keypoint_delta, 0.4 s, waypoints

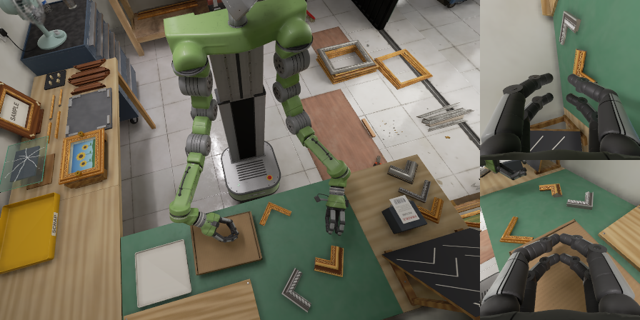R -108 1026 163, 77 57 -27, -33 0 -94, 0, tips 18 -6 146, 18 7 146, -18 6 146, -18 -7 146. L 313 1036 174, -15 34 -93, 6 94 34, 22, tips 18 19 146, 18 -19 146, -18 -19 146, -18 19 146. Base. Camera 1162, -7 89 45, 100 8 0

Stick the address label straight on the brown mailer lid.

R501500500500500501500500501t500502499i500496498m500496499r500503499 L501500500500505502500496499t500500500i500500500m500500500r500500500 B514541632
